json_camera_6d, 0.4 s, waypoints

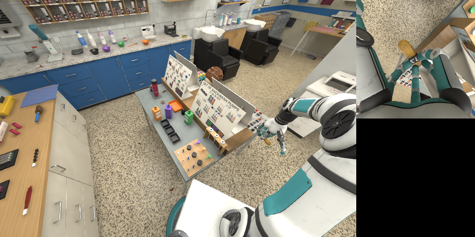R 526 109 724, 0 64 76, -30 -73 61, 93, tips 0 -119 127, 18 -3 144, 13 18 147, -14 18 146, -17 -3 143. Base. Head 25 50. Camera 904, 0 -64 -77
{"arm": {"position": [0.526, 0.109, 0.724], "rotation": [-0.953, 0.233, -0.195, -0.304, -0.728, 0.614], "gripper": 0.093, "thumb": [0.000, -0.119, 0.127], "index": [0.018, -0.003, 0.144], "middle": [0.013, 0.018, 0.147], "ring": [-0.014, 0.018, 0.146], "little": [-0.017, -0.003, 0.143]}, "base": [0.000, 0.000, 0.000], "head": [0.438, 0.873]}

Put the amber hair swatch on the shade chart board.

{"arm": {"position": [0.527, 0.109, 0.724], "rotation": [-0.953, 0.234, -0.195, -0.304, -0.728, 0.614], "gripper": 0.094, "thumb": [0.000, -0.119, 0.127], "index": [0.004, -0.003, 0.136], "middle": [0.013, 0.019, 0.147], "ring": [-0.014, 0.018, 0.146], "little": [-0.003, -0.002, 0.136]}, "base": [0.044, -0.050, -0.002], "head": [0.437, 0.873]}
